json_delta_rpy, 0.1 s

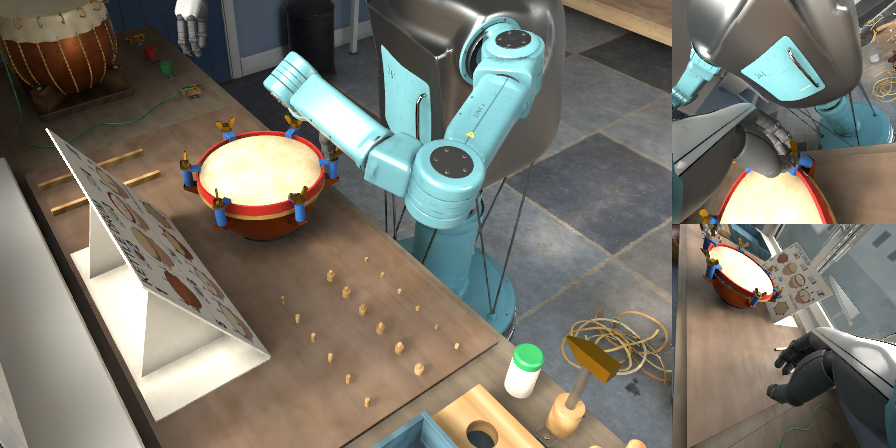R 501 -330 212, 0 0 -100, 62 78 0, 26, tips 15 26 125, 24 67 126, 6 67 125. L 368 108 169, -3 -3 -100, 72 69 -4, 8, tips 15 -34 124, 25 -57 126, 7 -56 125. Base. Camera 727 934 790, -30 -68 -67, -91 41 -1

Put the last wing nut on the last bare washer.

{"right": {"grip": 0.28}, "left": {"grip": 0.00}}
